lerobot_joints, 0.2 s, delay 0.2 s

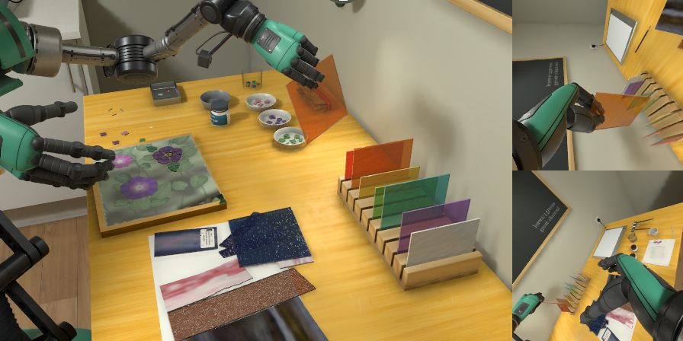R joints 77 42 -52 129 -136 71 -42, 492 18 453, 33 90 -30, 88 -40 -25, 96, tips 15 -12 123, 21 106 124, 4 106 125, -13 107 122, -28 104 102. L joints 56 54 -18 93 45 -68 -44, 637 446 381, 50 59 -63, -77 64 -2, 0, tips 15 -41 124, 21 -53 125, 4 -51 125, -10 -43 56, -22 -42 51. Torso joints 268. Camera 1001 -409 816, -41 71 -57, 87 49 -2
{"right_j1.pos": 76.6, "right_j2.pos": 42.5, "right_j3.pos": -52.4, "right_j4.pos": 128.6, "right_j5.pos": -135.8, "right_j6.pos": 70.8, "right_j7.pos": -41.8, "right_grip.pos": 100, "right_thumb_x.pos": 14.9, "right_thumb_y.pos": -12.0, "right_thumb_z.pos": 123.1, "right_index_x.pos": 21.1, "right_index_y.pos": 105.6, "right_index_z.pos": 124.2, "right_middle_x.pos": 3.9, "right_middle_y.pos": 106.3, "right_middle_z.pos": 125.3, "right_ring_x.pos": -12.6, "right_ring_y.pos": 106.7, "right_ring_z.pos": 121.6, "right_little_x.pos": -28.1, "right_little_y.pos": 104.4, "right_little_z.pos": 102.2, "left_j1.pos": 55.6, "left_j2.pos": 54.4, "left_j3.pos": -18.1, "left_j4.pos": 92.6, "left_j5.pos": 45.0, "left_j6.pos": -68.2, "left_j7.pos": -44.5, "left_grip.pos": 0, "left_thumb_x.pos": 15.0, "left_thumb_y.pos": -40.5, "left_thumb_z.pos": 123.9, "left_index_x.pos": 21.2, "left_index_y.pos": -53.1, "left_index_z.pos": 125.4, "left_middle_x.pos": 3.8, "left_middle_y.pos": -51.0, "left_middle_z.pos": 125.3, "left_ring_x.pos": -9.9, "left_ring_y.pos": -43.1, "left_ring_z.pos": 55.8, "left_little_x.pos": -21.7, "left_little_y.pos": -41.7, "left_little_z.pos": 50.5, "t1.pos": 268.2}

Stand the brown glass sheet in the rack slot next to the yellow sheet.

{"right_j1.pos": 76.6, "right_j2.pos": 42.5, "right_j3.pos": -52.4, "right_j4.pos": 128.6, "right_j5.pos": -135.8, "right_j6.pos": 70.8, "right_j7.pos": -41.9, "right_grip.pos": 100, "right_thumb_x.pos": 14.9, "right_thumb_y.pos": -12.0, "right_thumb_z.pos": 123.1, "right_index_x.pos": 21.1, "right_index_y.pos": 105.6, "right_index_z.pos": 124.3, "right_middle_x.pos": 3.9, "right_middle_y.pos": 106.3, "right_middle_z.pos": 125.3, "right_ring_x.pos": -12.6, "right_ring_y.pos": 106.7, "right_ring_z.pos": 121.6, "right_little_x.pos": -28.1, "right_little_y.pos": 104.3, "right_little_z.pos": 102.2, "left_j1.pos": 60.3, "left_j2.pos": 52.1, "left_j3.pos": -19.7, "left_j4.pos": 87.3, "left_j5.pos": 48.8, "left_j6.pos": -67.2, "left_j7.pos": -53.0, "left_grip.pos": 0, "left_thumb_x.pos": 12.1, "left_thumb_y.pos": -68.6, "left_thumb_z.pos": 109.9, "left_index_x.pos": 21.8, "left_index_y.pos": -43.4, "left_index_z.pos": 121.5, "left_middle_x.pos": 4.7, "left_middle_y.pos": -36.4, "left_middle_z.pos": 116.8, "left_ring_x.pos": -10.2, "left_ring_y.pos": -42.6, "left_ring_z.pos": 56.0, "left_little_x.pos": -21.3, "left_little_y.pos": -41.7, "left_little_z.pos": 50.5, "t1.pos": 268.2}
